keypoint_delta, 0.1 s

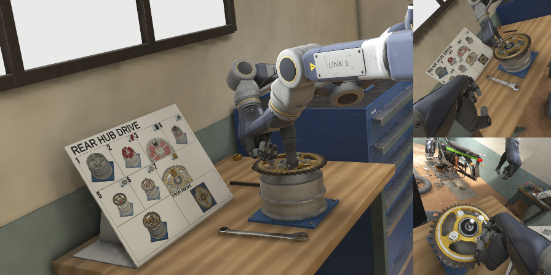R 109 411 1356, 22 97 -3, -12 0 -99, 5, tips 18 32 106, 18 60 108, 7 45 62, -10 42 56, -22 41 51. L 96 342 1063, 0 100 0, 54 0 -84, 15, tips 18 -26 106, 17 -68 108, 6 -43 74, -10 -40 66, -21 -39 60. Base. Camera 544, -3 24 97, 99 12 0

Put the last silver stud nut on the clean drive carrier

R502502507501499480492499494t500505498i501494497m500500500r500500500l501499501 L500500500502500496497500504t501500500i500500500m500500500r500500500l500500500 B500500500
